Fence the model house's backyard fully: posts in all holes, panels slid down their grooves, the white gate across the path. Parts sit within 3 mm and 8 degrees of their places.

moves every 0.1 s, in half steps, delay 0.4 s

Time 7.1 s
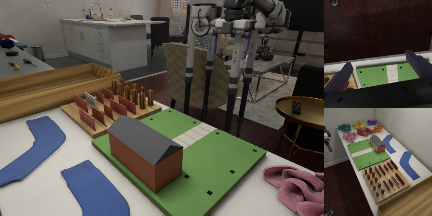C526 R564543450500600501575500434110e630514502

hold
B502502500
B507508500
B514516500
B522523499
B528530499
B533535499
B536538500
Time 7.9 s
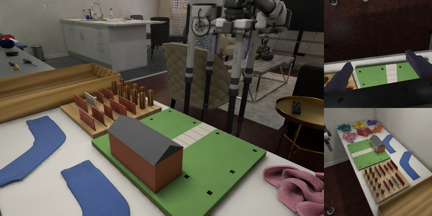C526 R564542448500600500575500434110e631514501

B537540499
B537540499
B536539499
B533535500
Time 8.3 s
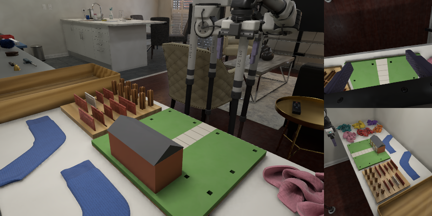C526 R565543430500600501575500433110e632514485

B528530499
B523524499
B516517500
B509510500
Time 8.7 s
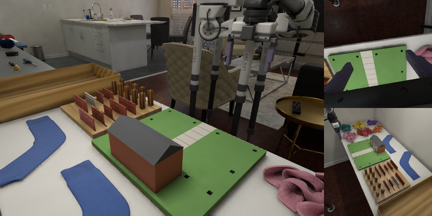C526 R567543407500600501574500433110e634514462

hold
hold
hold
hold
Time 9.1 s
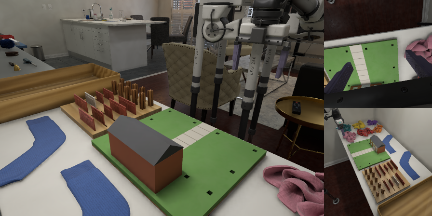C526 R568543394500600501574500433110e635514448

hold
hold
hold
R487504509500500500460e502484504
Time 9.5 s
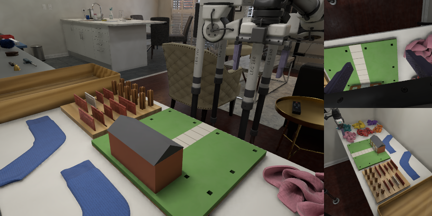C526 R568543395500600501574500433110e635514447

R470508519500496500460e497458506
R450514535500490500460e493436507
R435518543500480500500e486446496
R428520548500472500500e480466484
R426520546502466502460e475478475
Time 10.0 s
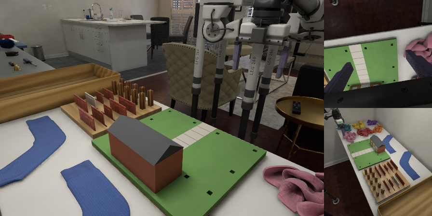C526 R567543395500600501574500433110e635513447

R429520544502462502460
R431520544500462502463
R433520545500462500500e466490464
R433518545500462500500e460496459
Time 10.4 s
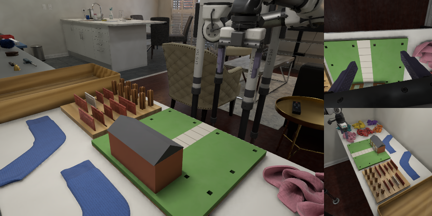C526 R555546403501600500583499444083e632502446

R431518544502462502500
R433518545502462502500
R433518545500462500500
R433518545500462500500
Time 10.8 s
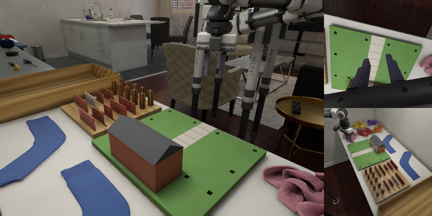C526 R540551412501600500595500468032e625498439

R433520545500462500500
R433518543500462502500e432496460
R431518542500462502500e429514454
R431518542502460502500e424508459
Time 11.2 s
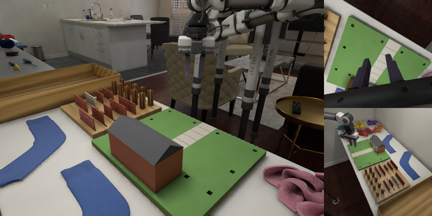C526 R526554421500600500600500495032e615495431

R433520545502460500500e419494467
R433520545500462500500e417488472
R433518545500462500500e415502472
R431518542500462500500
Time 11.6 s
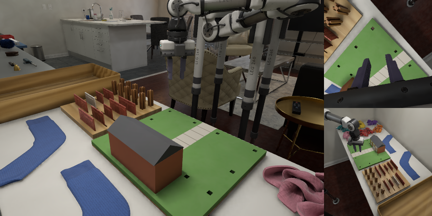C526 R511558430500600500598500522032e601493423

R431520544500464500500
R430522546500470502500
R439526539500478502500
R452530531500488500500
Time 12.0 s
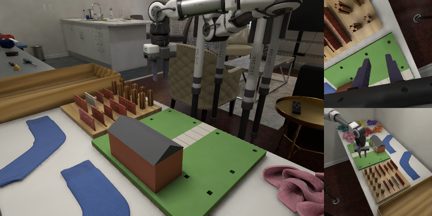C526 R497562439500600500588500548032e583492416

R472528517502494500500
R487522509
R498512502500500502500
hold
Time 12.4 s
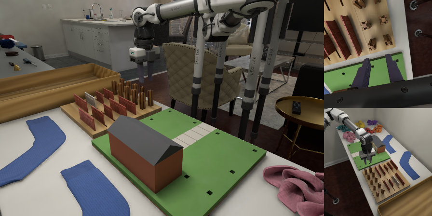C526 R483567448500600500575500566032e564492414

hold
hold
R501514492
R502530486
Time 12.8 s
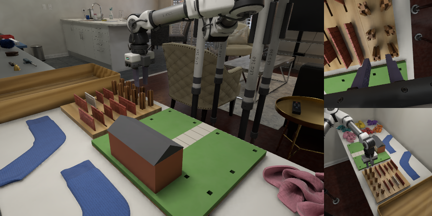C526 R479572451500600500573500568032e558494413

R502546486500498500500
R503554490
R501546494
R500530498
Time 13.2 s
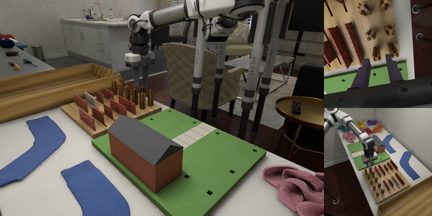C526 R479573450500600500574500568032e558494413

hold
R500504500
R500500500
R500500500500500500468
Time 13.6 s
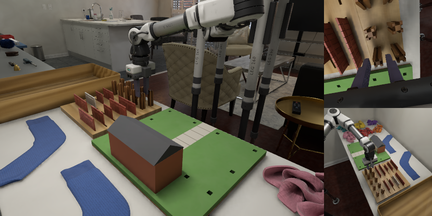C526 R479583448500600500573500568032e558499411

hold
hold
hold
hold
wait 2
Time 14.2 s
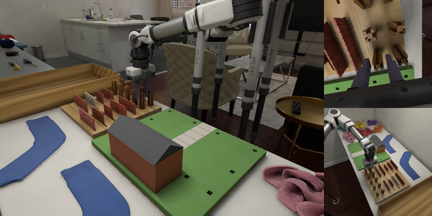C526 R479584448500600500573500568032e557500411

hold
R500492500
R500476500
R503458494
R508444485
R516442462
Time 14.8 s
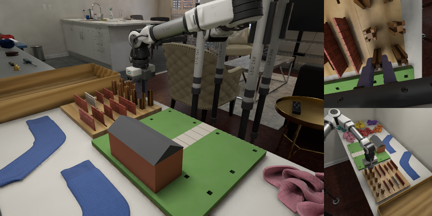C526 R479584448500600500573500568017e557500411

R528454431
R536472410
R542486400
R544494398498500498500
